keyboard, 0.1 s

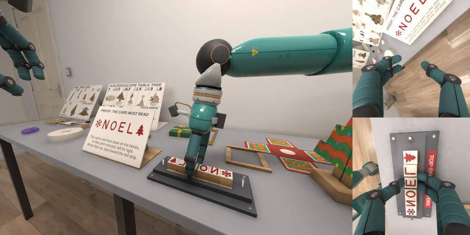R 40 167 250, -16 99 -3, 37 8 92, 22, tips 0 -21 145, 12 19 147, -12 18 146. L -300 -26 239, -9 84 54, 30 54 -79, 40, tips 0 29 146, 12 -28 147, -12 -28 146. Base. Camera 205, 0 21 98, 100 0 0

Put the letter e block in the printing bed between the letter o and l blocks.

R> z3 thumb 0 -1 0 index 0 1 0 middle 0 1 0
